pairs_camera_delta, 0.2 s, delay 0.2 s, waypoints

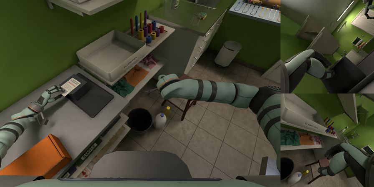R 99 -28 625, 1 46 89, 9 -89 45, 36, tips 13 15 105, 18 63 105, 3 64 105. L -437 -7 695, 48 -31 82, -27 84 47, 16, tips 13 -25 104, 18 -52 106, 4 -54 105. Base. Head 0 54. Camera 1527, 0 -57 -82

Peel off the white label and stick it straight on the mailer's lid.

R: position x=+1 y=+0 z=+0 rotation rx=+0.4 ry=-0.1 rz=+0.2 grip=-1 thumb thumb_x=+0 thumb_y=+0 thumb_z=+0 index index_x=+0 index_y=+0 index_z=+0 middle middle_x=+0 middle_y=+0 middle_z=+0 | L: position x=+0 y=+0 z=+0 rotation rx=+0.0 ry=-0.3 rz=-0.4 grip=-13 thumb thumb_x=+0 thumb_y=-6 thumb_z=+0 index index_x=+0 index_y=+9 index_z=+0 middle middle_x=+0 middle_y=+6 middle_z=+0 | base forward=+0 left=+0 turn_left=+0.0
